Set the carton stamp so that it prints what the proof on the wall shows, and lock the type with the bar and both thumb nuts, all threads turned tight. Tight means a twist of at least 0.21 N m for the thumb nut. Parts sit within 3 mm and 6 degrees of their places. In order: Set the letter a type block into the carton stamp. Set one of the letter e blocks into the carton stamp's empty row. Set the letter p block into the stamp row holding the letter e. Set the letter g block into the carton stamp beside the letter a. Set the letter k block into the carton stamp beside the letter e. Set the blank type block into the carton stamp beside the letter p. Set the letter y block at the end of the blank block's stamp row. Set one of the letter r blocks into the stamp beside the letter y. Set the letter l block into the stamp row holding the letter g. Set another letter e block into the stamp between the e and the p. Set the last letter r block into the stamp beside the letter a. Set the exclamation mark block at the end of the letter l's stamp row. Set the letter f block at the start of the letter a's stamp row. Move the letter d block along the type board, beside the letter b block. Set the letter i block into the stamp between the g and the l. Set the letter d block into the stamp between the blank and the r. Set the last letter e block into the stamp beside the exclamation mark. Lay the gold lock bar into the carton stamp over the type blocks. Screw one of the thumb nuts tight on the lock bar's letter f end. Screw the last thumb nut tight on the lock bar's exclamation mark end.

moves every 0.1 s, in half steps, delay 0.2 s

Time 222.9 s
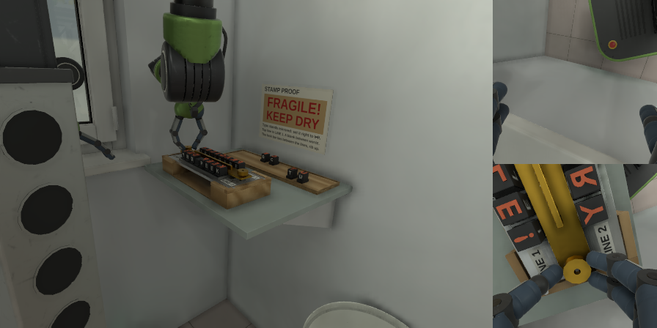C518 R455557470496600497411495455023t500479646i512520646m488520647e474502384 L394565427524594525434534433126t500575645i512426647m488426647e333478369

R492502467504500495500
R518502456
R539502479t500507498
R542500515t500508498
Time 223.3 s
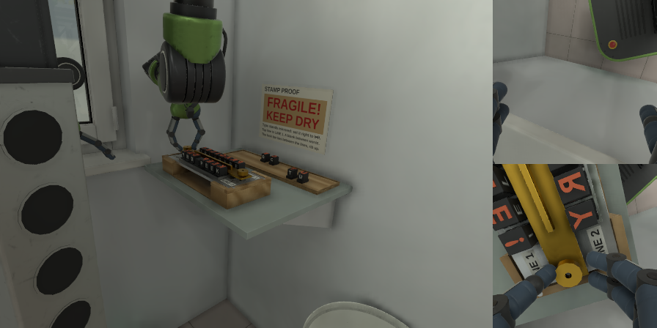C518 R454558466498600499411498455029t500473647i512520646m488520647e475502380 L394565428524594525434534433126t500575645i512426647m488426647e333478369

R517498554
R487498574t500501500
R458500562t500499500m500491498
R442500532t500498500m500489497
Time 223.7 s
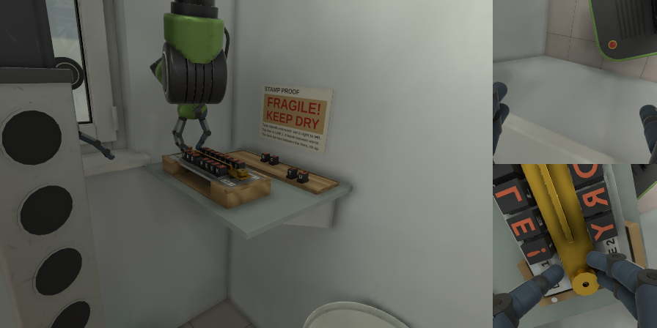C518 R457558471498600498411498454028t500481645i512523647m488528648e474502384 L394564427524594525434535433126t500575645i512426647m488426647e333478369

R455502484i500491498m500495499
R478500442m500499500
R519498424i500499500m500501501
R548500431
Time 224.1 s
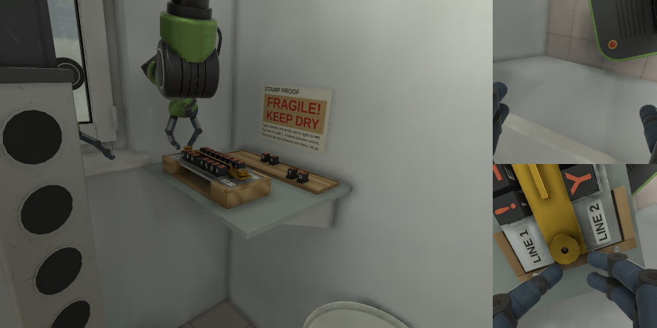C518 R450558472498600499411498455025t500477645i512520646m488519646e472501386 L394565428524594525434534433126t500575645i512426647m488426647e333478369

R562504463t500509498
R551500511t500510498
R520498554t500508499
R486498575t500502500
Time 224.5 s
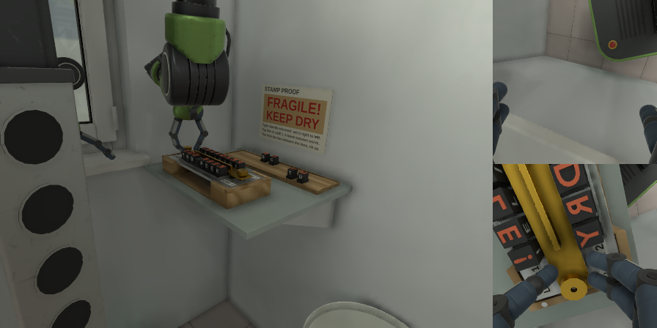C518 R458558466498600499411498455025t500478645i512520647m488522647e476503379 L394564427524594525434534433126t500575645i512426647m488426647e333478369

R454500565t500499500m500492498
R443500534m500489497
R455502484i500492498m500496498
R480500441i500496499m500499500
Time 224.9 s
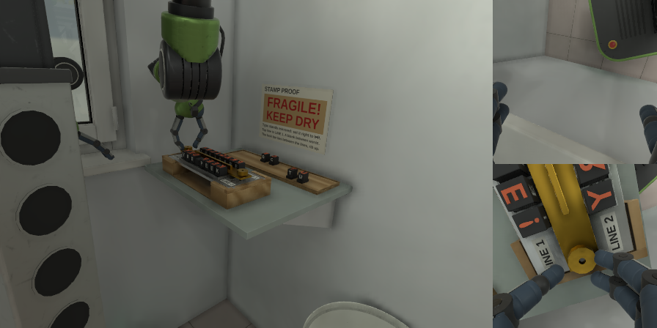C518 R452558475498600499411498455025t500480645i512523647m488520646e472501389 L393565427524594525434534433126t500575645i512426647m488426647e333478369

R519498424i500499500m500501501
R549500433t500501500
R561504461t500509498
R549500512t500510499
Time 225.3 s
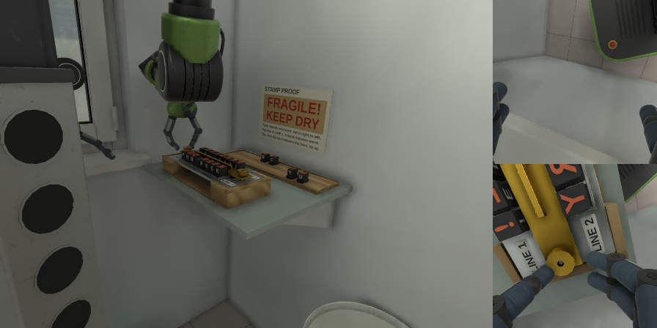C518 R452557469499600500411499454033t500470647i512520647m488520646e473502384 L394565428524594525434534433126t500575645i512426647m488426647e333478369

R518498555t500508499
R487498577t500502500
R456500566t500499500m500492498
R443502534m500488497
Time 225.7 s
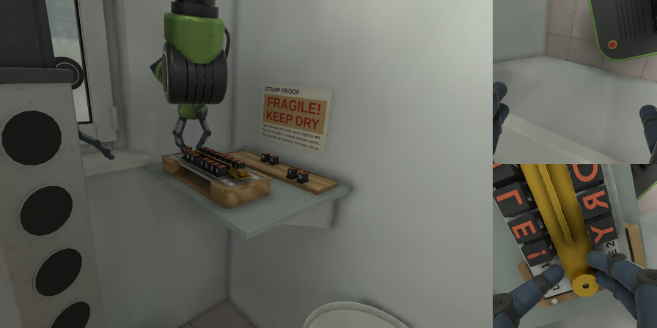C518 R458557469498600499411498454026t500481645i512520647m488529648e476502381 L394564427524594525434535433126t500575645i512426647m488426647e333478369

R452500489t500498500i500492498m500495499
R478500442m500499500
R519498424
R548498431m500501500
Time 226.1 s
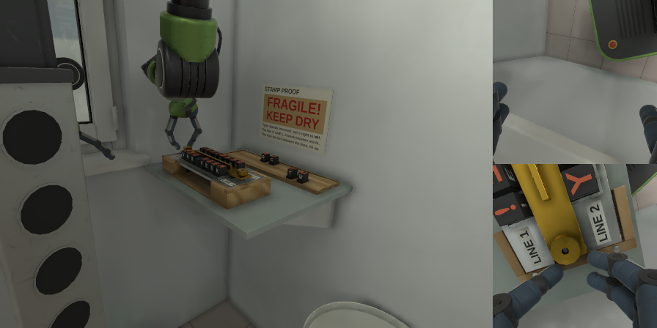C518 R450558473499600499411498455027t500475646i512520646m488519646e472501386 L394565428524594525434534433126t500575645i512426647m488426647e333478369

R562502463t500510498
R551500511t500511498
R520500554t500509498
R486500575t500501500m500498500
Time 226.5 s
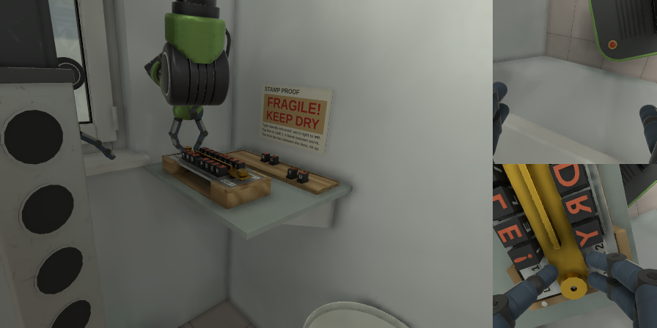C518 R458558466498600499411498454025t500479645i512520646m488522647e476503379 L394564427524594525434534433126t500575645i512426647m488426647e333478369

R456500564m500492498
R443500534t500497501m500488498
R459500496
R490500456500496500500m500498500
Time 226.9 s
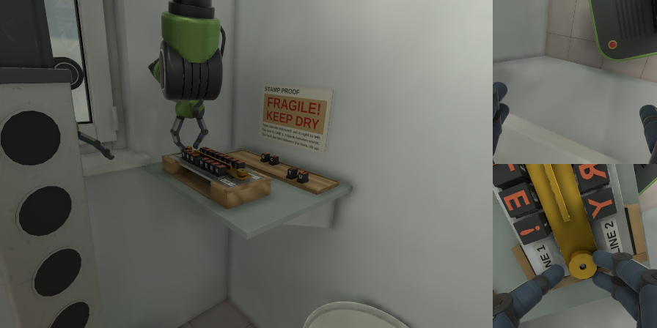C518 R453557475498600499411498454025t500480645i512523647m488521646e472501388 L394565427524594525434534433126t500575645i512426647m488426647e333478369

R518498456498468504500i500499500m500501500
R531496474496436505500
R528498488495412503500t500503499
R515498497499404503500
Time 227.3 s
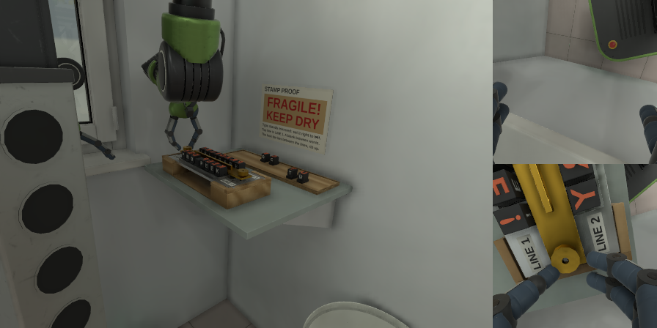C518 R453558470497600497420496441026t500476646i512520646m488519646e475502382 L394565428524594525434534433126t500575645i512426647m488426647e333478369

R504498499501402502500t500503499
R501500502501408502500t500501499
R499500503502436499500
R500498500502466499500
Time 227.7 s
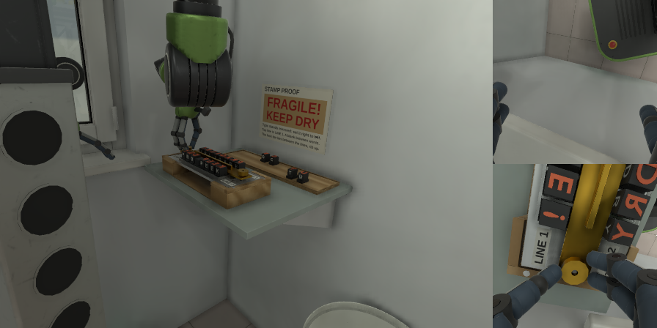C518 R455557470498600495465494406024t500478646i512520646m488520646e478503375 L394565427524594525434534433126t500575645i512426647m488426647e333478369

R501498497t500501500
hold
hold
R501500497t500499500i500496500m500497500
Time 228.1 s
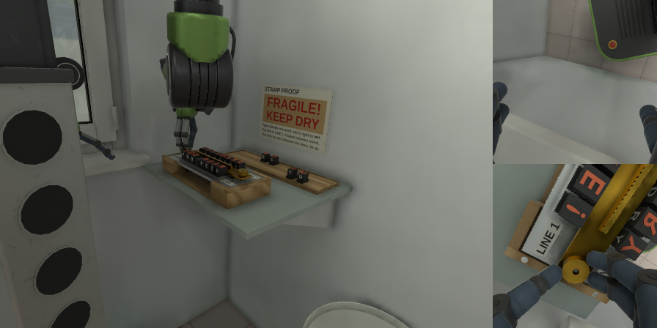C518 R454557470500600495480495402024t500479645i512520646m488520646e479503374 L394565427524594525434534433126t500575645i512426647m488426647e333478369

R499502498m500496500
Ri500495500
R499500498i500498500m500496500
Ri500501500m500496500
R499500498500504500500t500504499i500497499m500498499
R500500500500516500500t500513495i500489496m500492496
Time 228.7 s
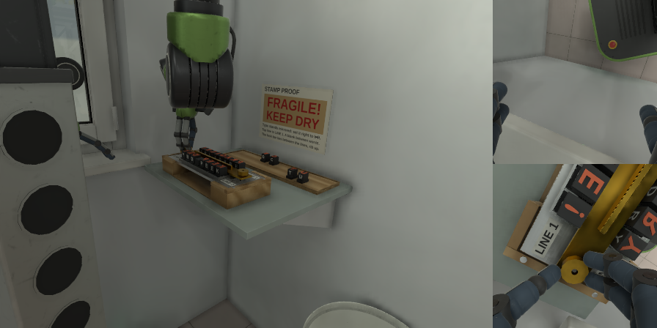C518 R454557470500600495479495402022t500477645i512517647m488516646e479503374 L394565427524594525434534433126t500575645i512426647m488426647e333478369

R500500500500532500500t500518493i500486495m500489495
R500498500500542500500t500514495i500489496m500491497
R500498500500548500500t500515494i500488495m500489496
R498498501500548500500t500518493i500486495m500487495
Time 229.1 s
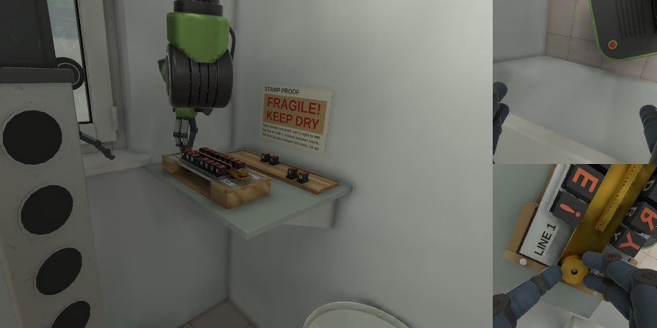C518 R454558470499600495468495405018t500480644i512515646m488515646e478503375 L394565427524594525434534433126t500575645i512426647m488426647e333478369

R498498501500546500500t500520492i500485494m500484494
R497498502501538502500t500521491i500484494m500482493
R497498502501528502500i500486494m500481492
R497498502500520500500
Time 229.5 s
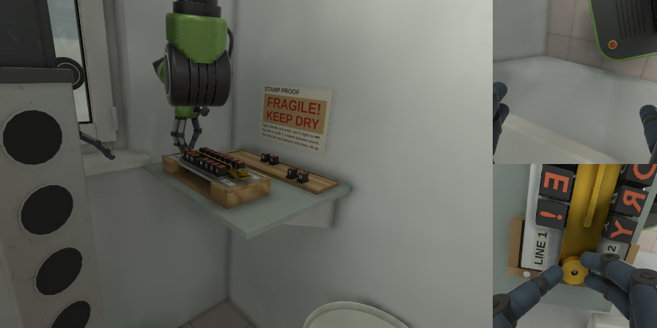C518 R454558470497600495444495418017t500481644i512513646m488516646e477503378 L394565427524594525434534433126t500575645i512426647m488426647e333478369

R497498502500518500500
R497498502500516500500
R498498501500518500500
R498498501500526500500
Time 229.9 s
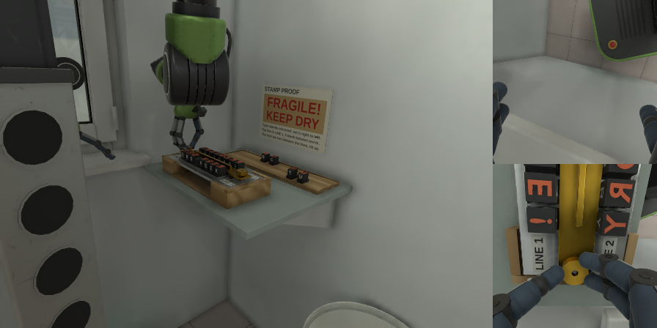C518 R454558470497600496433495426016t500481644i512513645m488515646e476503379 L394565427524594525434534433126t500575645i512426647m488426647e333478369

R498498501500536500500
R497498502500534500500
R497498502500528500500
R497498502500520500500
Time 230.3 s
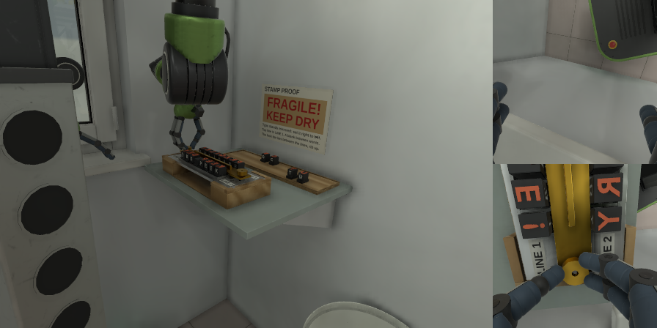C518 R454558470496600496422495437015t500481644i512512645m488516646e475502382 L394565427524594525434534433126t500575645i512426647m488426647e333478369

R498498504500518500500
R498498504500516500500
R498498504501518502500
R497498502503518501500
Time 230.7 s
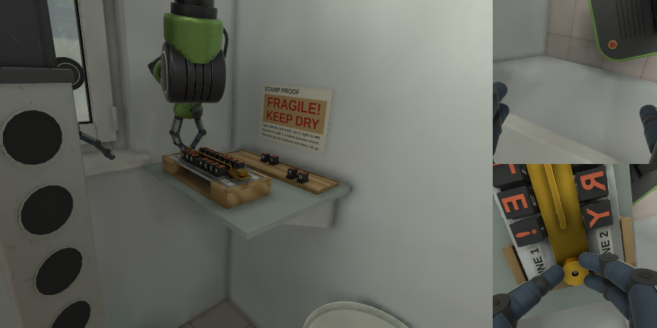C518 R454558470496600496415495447015t500481644i512512645m488516646e474502383 L394565427524594525434534433126t500575645i512426647m488426647e333478369

R498498501502518499500
R498498504500516500500
R498498504500516500500
R498498504501518502500t500520492i500488495m500480491
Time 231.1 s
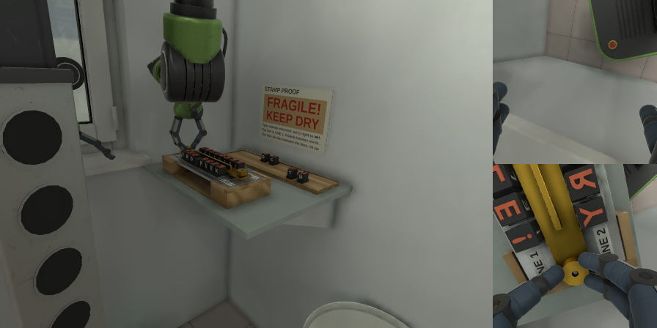C518 R454558470496600498410495456015t500481644i512512645m488516646e474502384 L394565427524594525434534433126t500575645i512426647m488426647e333478369

R500500500500498500500
hold
hold
hold
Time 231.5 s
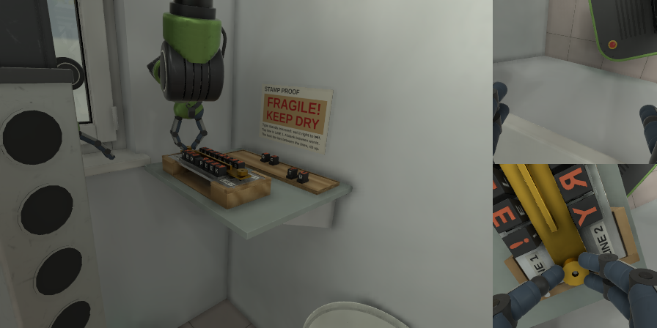C518 R455558470496600498409495460015t500481644i512512645m488516646e474502385 L394565427524594525434534433126t500575645i512426647m488426647e333478369

hold
Rt500516494i500490496m500484493
R500502500t500506498i500496499m500494498
R500500500t500499500i500501500m500501500
R500494500t500498500i500502500m500502500
R499480498t500497500i500503500m500503500
R499460498t500497500i500504500m500504500
R495432489500496500500t500488501i500517500m500513500
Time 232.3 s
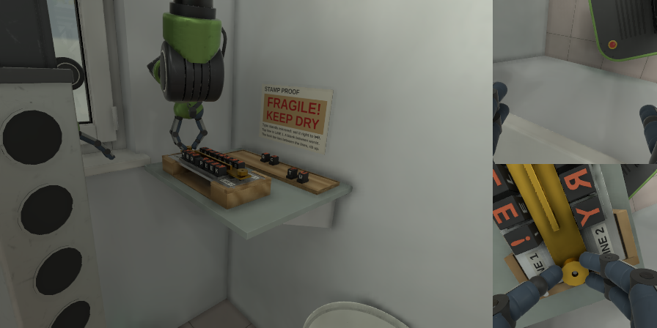C518 R454557470496600497409495458020t500478644i512514646m488518646e474502384 L394565427524594525434534433126t500575645i512426647m488426647e333478369

R490414478500492500500t500482501i500522501m500519500
R477414455500484500500t500486501
R463424435500476500500m500510500
R453440421500470500500i500505500
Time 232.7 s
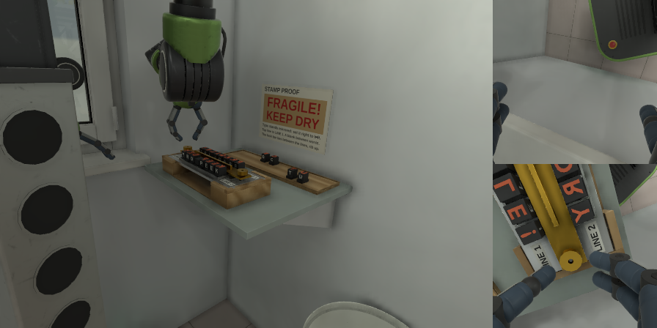C518 R453546468496600498411495455048t500465645i512530646m488531647e474502383 L394565428524594525434534433126t500575645i512426647m488426647e333478369

R453450416500468500500
R461464428500472500500
R471474447500478500500
R483486471
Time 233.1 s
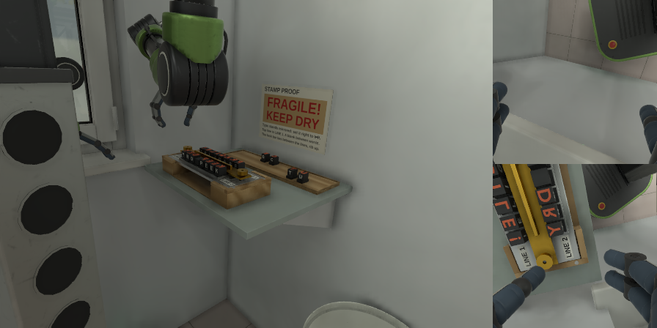C518 R445535455497600498420496441059t500461645i512537646m488538646e477503374 L394565427524594525434534433126t500575645i512426647m488426647e333478369

R494494487
hold
hold
hold
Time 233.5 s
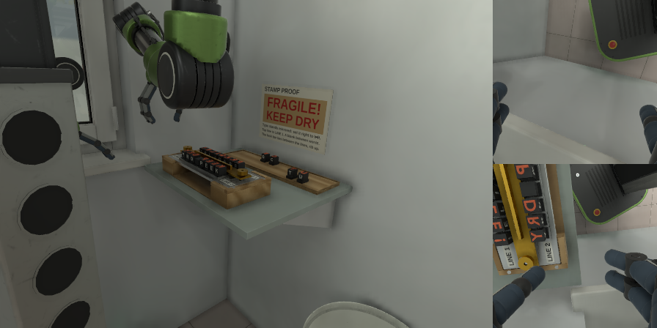C518 R442533450497600497424496435059t500461645i512538646m488538646e478503373 L394565427524594525434534433126t500575645i512426647m488426647e333478369

hold
R500498500
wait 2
R500500500
hold
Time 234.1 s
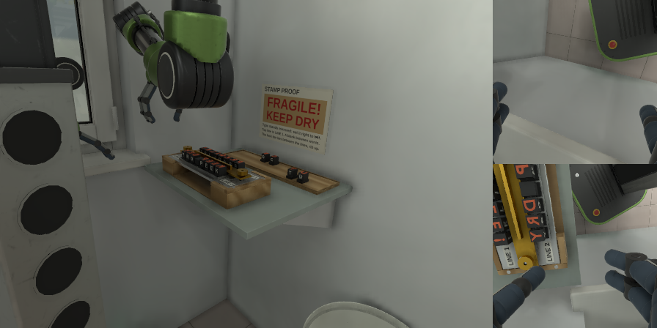C518 R442532450497600497424496435059t500461645i512538646m488538646e477503373 L394565427524594525434534433126t500575645i512426647m488426647e333478369

hold
hold
hold
hold
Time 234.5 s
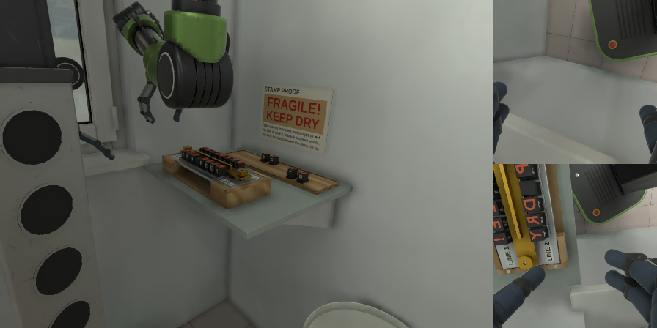C518 R442532450497600497424496435059t500461645i512538646m488538646e477503373 L394565427524594525434534433126t500575645i512426647m488426647e333478369

hold
hold
hold
hold
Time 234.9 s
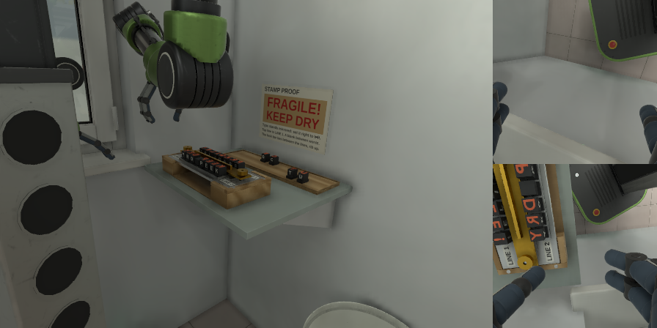C518 R442532450497600497424496435059t500461645i512538646m488538646e477503373 L394565427524594525434534433126t500575645i512426647m488426647e333478369

done
